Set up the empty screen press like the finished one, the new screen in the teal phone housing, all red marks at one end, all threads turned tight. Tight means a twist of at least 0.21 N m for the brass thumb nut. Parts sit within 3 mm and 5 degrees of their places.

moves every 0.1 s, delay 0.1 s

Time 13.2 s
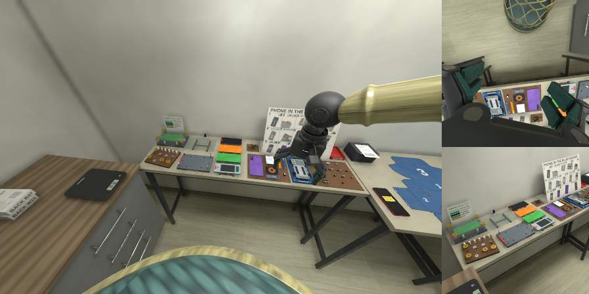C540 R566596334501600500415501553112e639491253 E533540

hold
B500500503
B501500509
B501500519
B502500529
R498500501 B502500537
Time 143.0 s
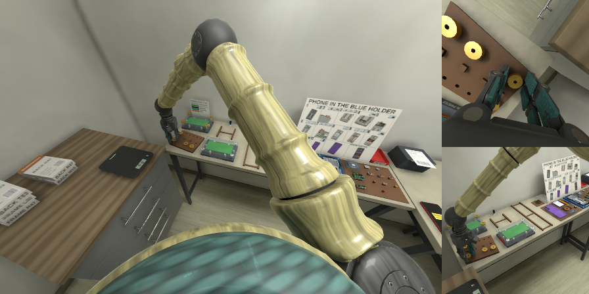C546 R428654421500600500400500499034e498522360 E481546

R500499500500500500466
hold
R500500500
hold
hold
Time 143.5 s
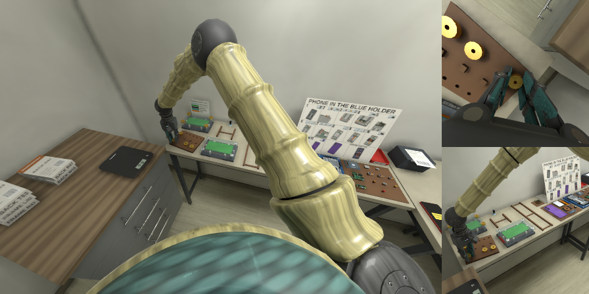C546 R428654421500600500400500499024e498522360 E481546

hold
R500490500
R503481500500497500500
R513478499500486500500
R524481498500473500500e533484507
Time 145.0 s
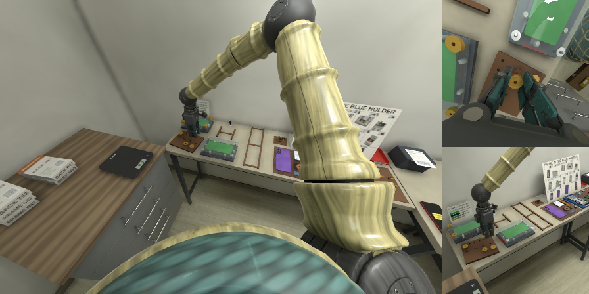C546 R464641419499600500483500401024e543512368 E481546

R532495498500464500500e542505502
R530496498500466500500e539505501
R522500498500475500500e528506501
R513503499500485500500
R505504499500493499500
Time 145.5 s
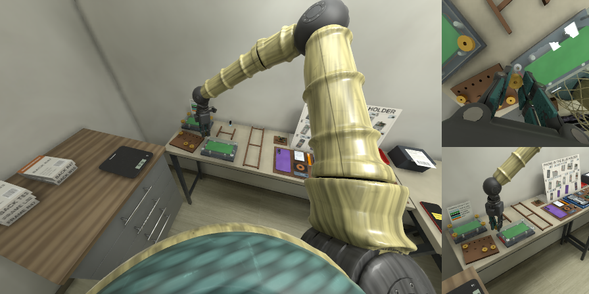C546 R478639418499600500539501408024e563514370 E481546

hold
hold
hold
R506503503
R510506505
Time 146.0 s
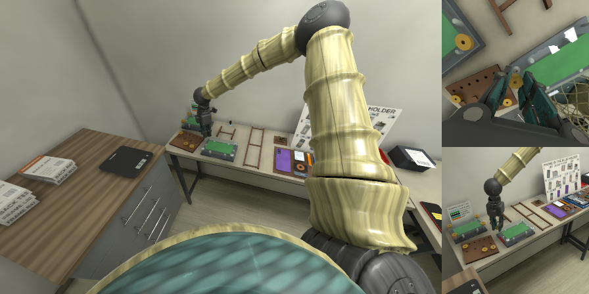C546 R479640418500600500543500410024e565515370 E481546

R507507504
R502505501
R499503499
R499502499
R500502500
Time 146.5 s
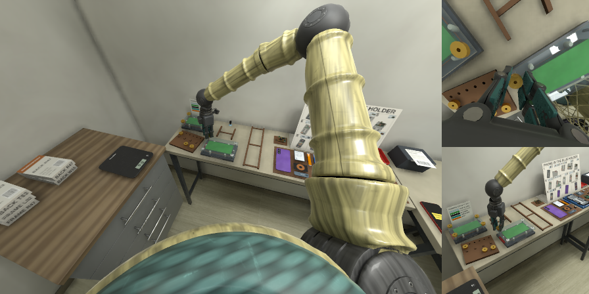C546 R482643420500600500542500409024e566517371 E481546

R500503500
R500504500
R500504499
hold
hold
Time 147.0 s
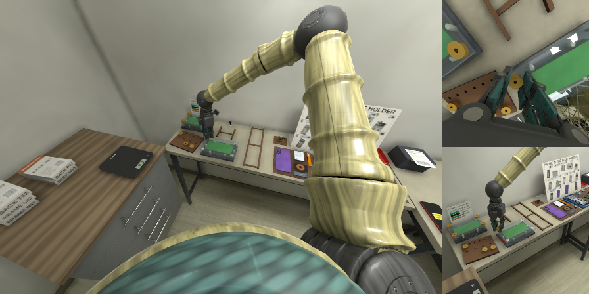C546 R482645420500600501542501409024e566517371 E481546

R500500500
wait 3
R500500500500500500510
R500500500500500500507
hold
hold
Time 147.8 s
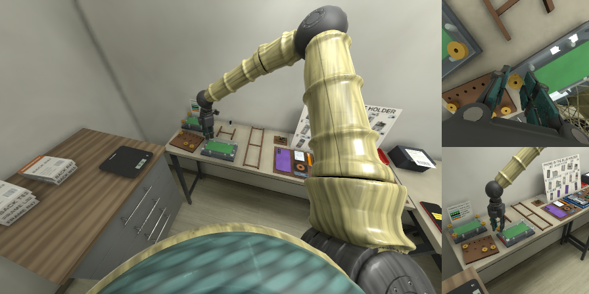C546 R482645420500600500542500409031e566517371 E481546

R496500498
R488502496
R484503494
R491502493
R506500496
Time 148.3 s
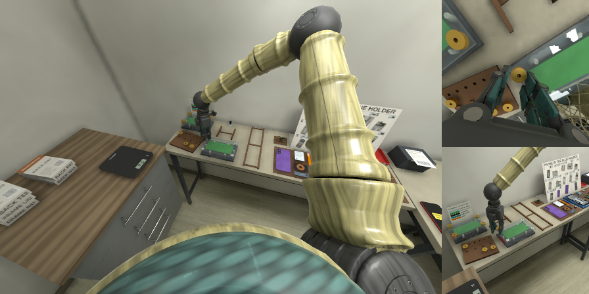C546 R478646418500600500542500409031e562517371 E481546

R525499506
R531500513e526505500
R519500513e516508502
R498500506e498505502
R475499494
